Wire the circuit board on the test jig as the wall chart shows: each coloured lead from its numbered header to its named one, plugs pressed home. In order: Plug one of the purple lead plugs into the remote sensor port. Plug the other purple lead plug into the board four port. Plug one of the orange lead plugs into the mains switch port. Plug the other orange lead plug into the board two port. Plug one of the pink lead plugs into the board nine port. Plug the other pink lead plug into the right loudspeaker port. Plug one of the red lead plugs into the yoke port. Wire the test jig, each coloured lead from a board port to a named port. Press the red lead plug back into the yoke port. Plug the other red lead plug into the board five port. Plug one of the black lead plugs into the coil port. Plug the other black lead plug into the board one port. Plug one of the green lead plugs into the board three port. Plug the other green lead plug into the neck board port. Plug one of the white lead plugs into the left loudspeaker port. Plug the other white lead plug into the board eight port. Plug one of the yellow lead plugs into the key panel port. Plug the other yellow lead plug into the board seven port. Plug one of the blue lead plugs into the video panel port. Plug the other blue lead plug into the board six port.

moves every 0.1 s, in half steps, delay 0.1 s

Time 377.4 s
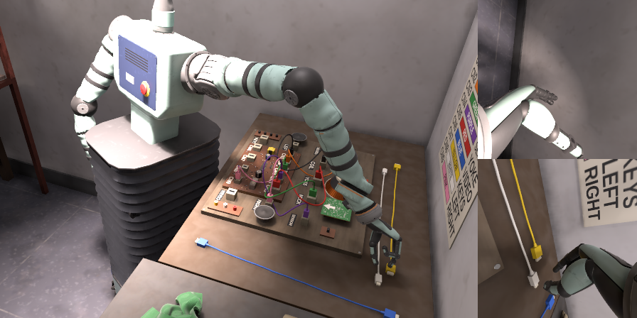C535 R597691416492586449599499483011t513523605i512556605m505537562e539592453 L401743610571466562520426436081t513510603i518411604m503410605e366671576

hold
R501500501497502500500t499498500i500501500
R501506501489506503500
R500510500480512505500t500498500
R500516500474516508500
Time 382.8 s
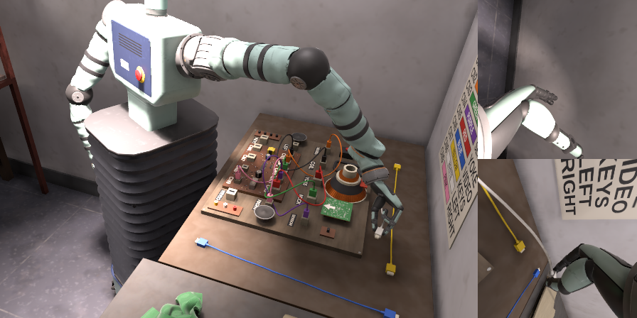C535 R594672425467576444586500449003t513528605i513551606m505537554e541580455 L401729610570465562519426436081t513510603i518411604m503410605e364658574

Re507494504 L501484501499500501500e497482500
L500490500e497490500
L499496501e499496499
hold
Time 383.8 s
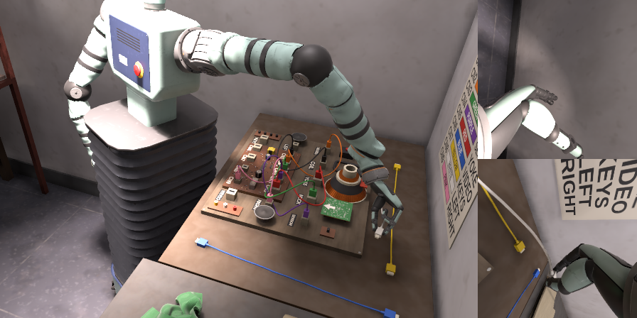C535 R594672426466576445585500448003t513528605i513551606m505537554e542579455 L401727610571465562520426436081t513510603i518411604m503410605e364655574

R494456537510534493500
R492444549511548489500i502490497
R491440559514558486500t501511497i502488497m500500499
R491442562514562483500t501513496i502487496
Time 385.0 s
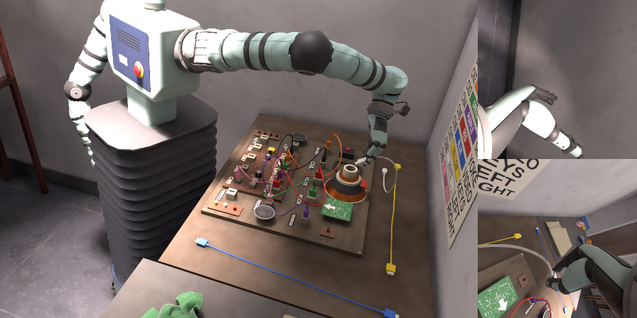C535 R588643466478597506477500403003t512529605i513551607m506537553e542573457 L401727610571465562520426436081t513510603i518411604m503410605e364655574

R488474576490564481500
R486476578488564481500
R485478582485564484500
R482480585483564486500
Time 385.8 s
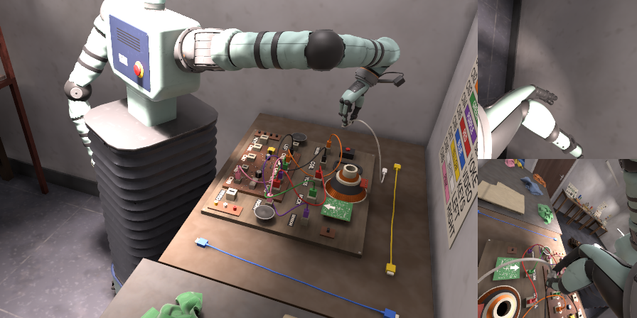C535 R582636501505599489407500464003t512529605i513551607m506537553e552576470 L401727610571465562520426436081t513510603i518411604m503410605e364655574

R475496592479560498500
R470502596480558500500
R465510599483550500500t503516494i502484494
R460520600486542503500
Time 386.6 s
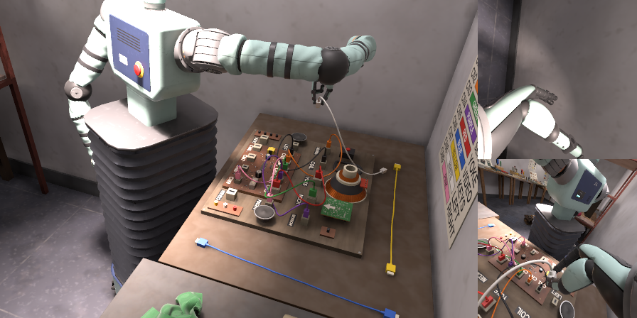C535 R567644541489593465405500531003t512529605i513551606m506537553e561597491 L401727610571466562520426436081t513510603i518411604m503410605e364655574

R460592545500504500500
R466602528
R476606515
R486604508
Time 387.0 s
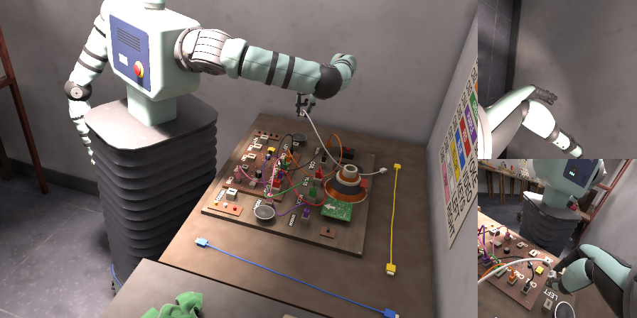C535 R559665550487593465406500534003t512529605i513551606m506537553e560611497 L401727610571466562520426436081t513510603i518411604m503410605e364655574

R493588504501502499500
R497564503
R499538504
R499518501
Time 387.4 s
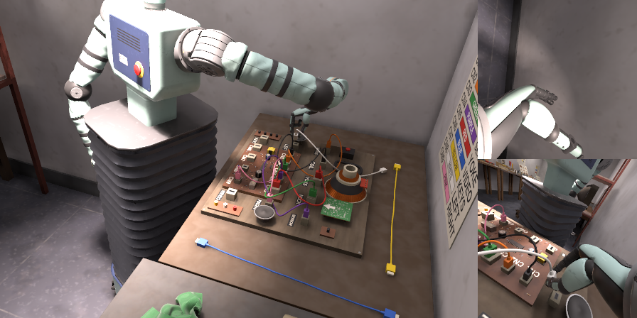C535 R558683551487593465406500535003t512529604i513551606m506537553e558619500 L401727610571466562520426436081t513510603i518411604m503410605e364655574

Rt502513495i502486495
Rt502509497i502490497
R499496501t502508498i501492498
Rt502509498m500500501
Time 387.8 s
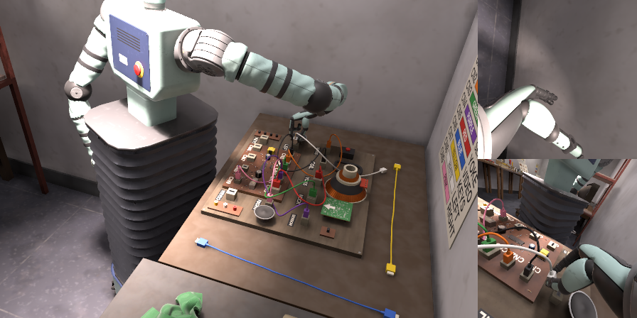C535 R558684551487593465406500535003t513528604i513551606m506537553e558619500 L401727610571466562520426436081t513510603i518411604m503410605e364655574

hold
Ri501491497
R500500500500502500500
R500512503500508500500
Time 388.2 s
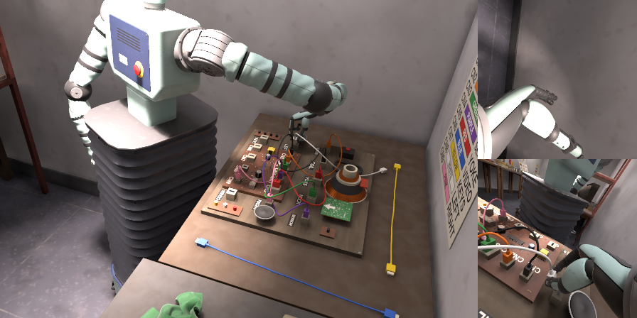C535 R558684551487593465406500535003t513529605i513552607m506537554e558619500 L401727610571466562520426436081t513510603i518411604m503410605e364655574

R498522507499512499500
R497520506499508499500
R499514504501502499500
R501504507510500496500
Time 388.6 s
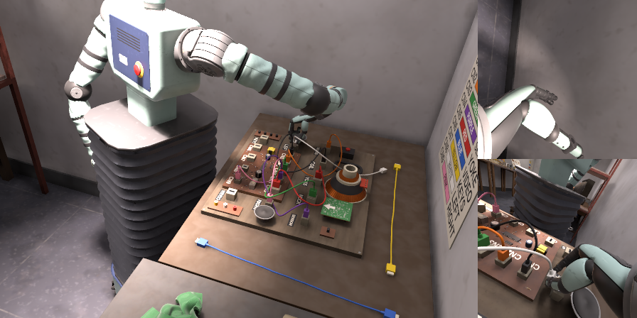C535 R558689552485593466408501540003t513529605i513551606m506537554e557622501 L401727610571466562520426436081t513510603i518411604m503410605e364655574

R503496509517500492500
R503494509521500490500
R501494507521500490500t499509497m500500501
R501496507520500492500
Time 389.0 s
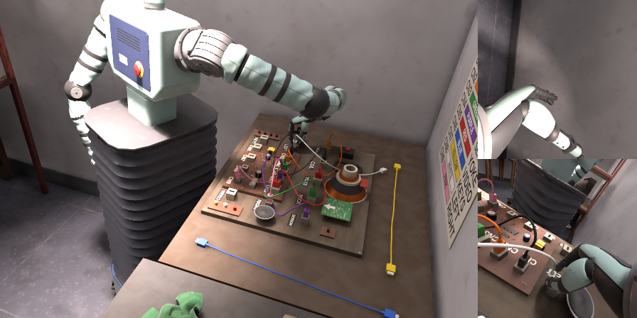C535 R559689554491597478408501540003t514528605i513551606m506537554e556623496 L401727610571465562520426436081t513510603i518411604m503410605e364655574

R503496506516500493500e492510477
R503496506513500496500
R500496506510500496500
R500494503t501507498i502489497
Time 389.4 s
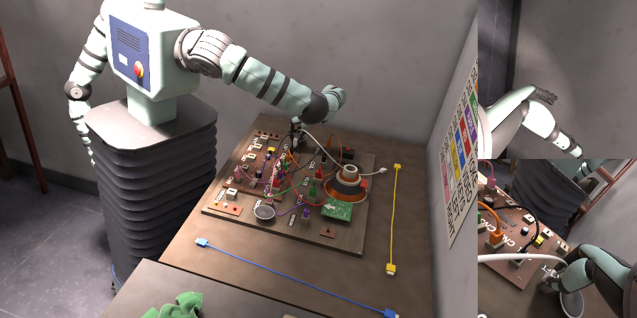C535 R560689556496599489408500540003t513529605i513551606m506537555e555624492 L401727610571465562520426436081t513510603i518411604m503410605e364655574

R500492500
R499482501
R500476503
R501484507
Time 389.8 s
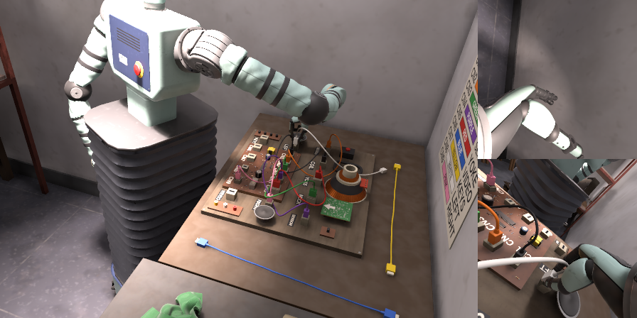C535 R560686556497599490408501540004t513528605i513550606m506537555e555623491 L401727610571466562520426436081t513510603i518411604m503410605e364655574

R501496510
R501502507
R501504504
hold
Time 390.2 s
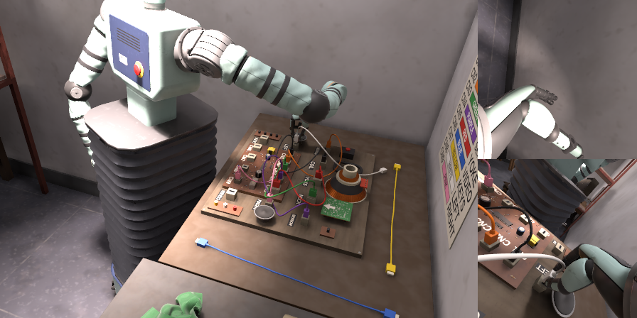C535 R560686557496599490409500540004t513527605i513550606m506537555e555623493 L401727610571466562520426436081t513510603i518411604m503410605e364655574

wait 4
R497498500
hold
R499498499
hold
hold
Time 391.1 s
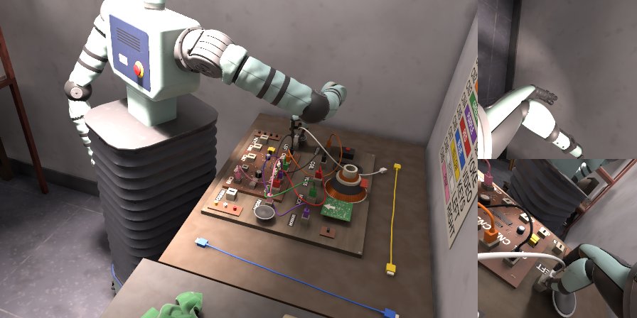C535 R560687557496599490409501540004t513527605i513550606m506537555e555623493 L401727610571466562520426436081t513510603i518411604m503410605e364655574

hold
R500494500504494501500
R501494501507488502500
R501498501
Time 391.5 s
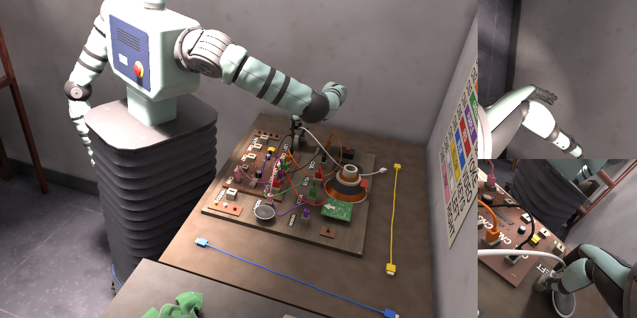C535 R561686558496600493407499536004t513527605i513550606m506537555e555623493 L401727610571466562520426436081t513510603i518411604m503410605e364655574

R499502501
R499504501500498500500
R499506501
hold
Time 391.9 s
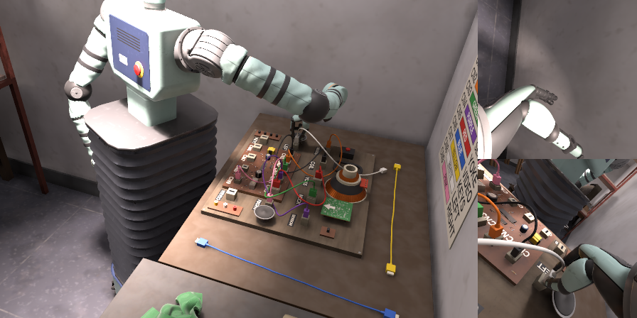C535 R561688558496600493406498535004t513528605i513550606m506537555e555623494 L401727610571466562520426436081t513510603i518411604m503410605e364655574

Rt500510497i501489496
Rt501511497i502487496m500500499
Rt501513496i502486495
R499500499t501517495i503483494
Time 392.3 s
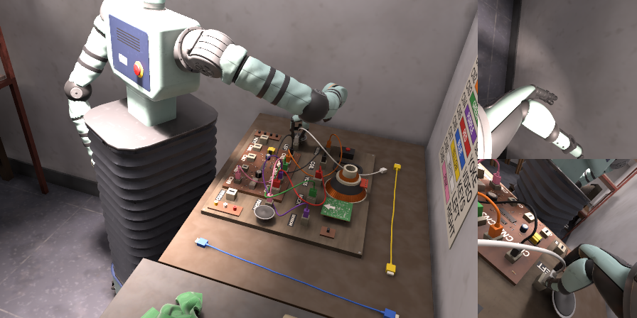C535 R561688558496600493406499535004t513528605i513550606m506537554e555623494 L401727610571465562520426436081t513510603i518411604m503410605e364655574

R499500499500502500500t503524490i505475489
R499500499500504500500t503528487i506471485m500500499
R500504497504504501500
R500506497507502502500
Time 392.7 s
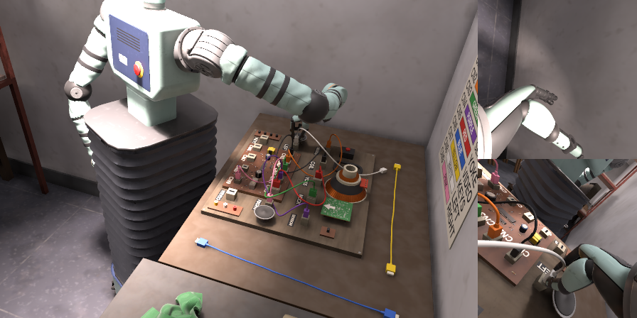C535 R561688558495600495407498537002t513529604i513550606m506537553e555624493 L401727610571465562520426436081t513510603i518411604m503410605e364655574

R499508499501502499500
R497510500493502496500
R501512501493502504500
R506512500498502513500
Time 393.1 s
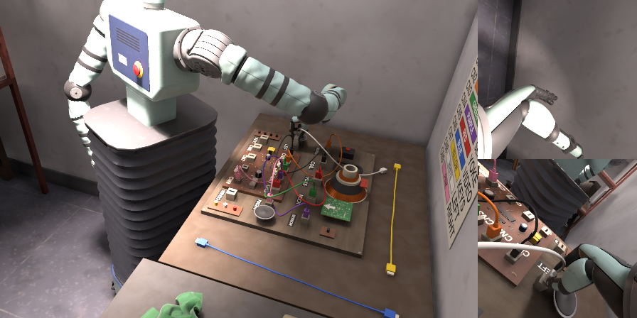C535 R560688558495600493407498538002t512529604i513550606m506537553e555624494 L401727610571465562520426436081t513510603i518411604m503410605e364655574

R506512497504502513500
R506514494507504510500
R500514494506504500500
R496514496502500490500
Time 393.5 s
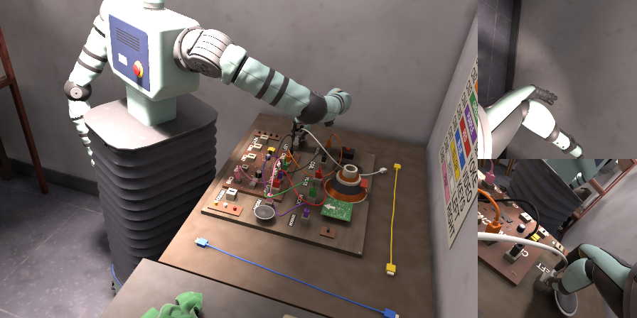C535 R561689558489599498409491540002t512529604i513550606m506537553e554626494 L401727610571465562520426436081t513510603i518411604m503410605e364655574

R496510499496498487500
R497512500492496489500
R500512500492496500500
R503512500496496510500
